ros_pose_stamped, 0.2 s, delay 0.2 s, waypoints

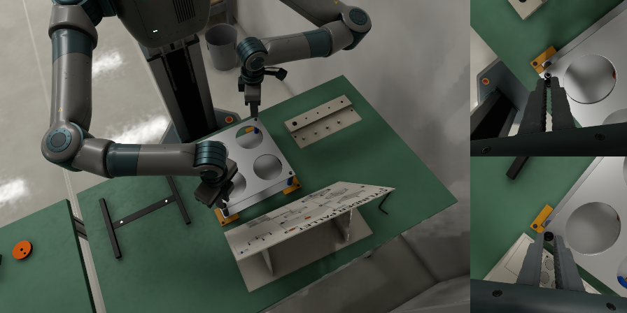R 661 -104 122, 1 0 -100, -50 87 -1, 16. L 422 128 128, 0 0 -100, 87 -49 0, 8. Base. Camera 1015 -162 1013, -46 15 -87, 44 90 -7
right_pose: {position: {x: 0.6612, y: -0.1042, z: 0.1221}, orientation: {x: -0.259, y: 0.966, z: -0.002, w: 0.002}}
right_gripper: {position: 0.0157}
left_pose: {position: {x: 0.4223, y: 0.1281, z: 0.1282}, orientation: {x: -0.863, y: -0.506, z: -0.001, w: 0.000}}
left_gripper: {position: 0.0078}
base: {forward: 0.0000, left: 0.0000, turn_left: 0.000}

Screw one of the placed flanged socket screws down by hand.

right_pose: {position: {x: 0.6612, y: -0.1042, z: 0.1041}, orientation: {x: -0.257, y: 0.966, z: -0.002, w: 0.002}}
left_pose: {position: {x: 0.4250, y: 0.1335, z: 0.1062}, orientation: {x: -0.866, y: -0.501, z: 0.000, w: -0.002}}
left_gripper: {position: 0.0000}
base: {forward: -0.0001, left: -0.0006, turn_left: 0.000}
